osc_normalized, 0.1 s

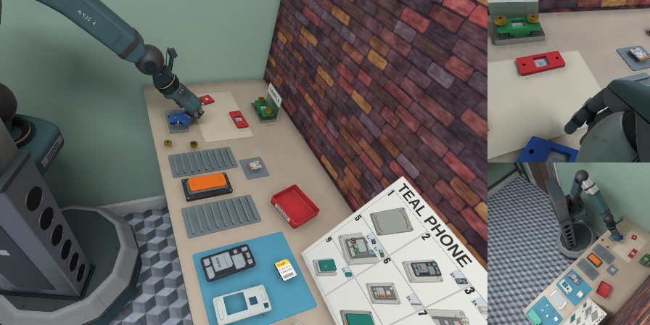R 266 -459 48, 50 6 -87, -36 -89 -27, 31, tips 15 15 124, 15 78 125, 6 44 74. Base. Camera -521 -572 665, 68 -9 -72, 3 -99 15

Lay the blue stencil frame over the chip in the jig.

[0.003, 0.008, -0.023, 0.000, 0.000, 0.000, 0.34, 0.000, 0.000, 0.000, 0.000, 0.000, 0.000, 0.000, 0.000, 0.000, 0.000, 0.000, 0.000]
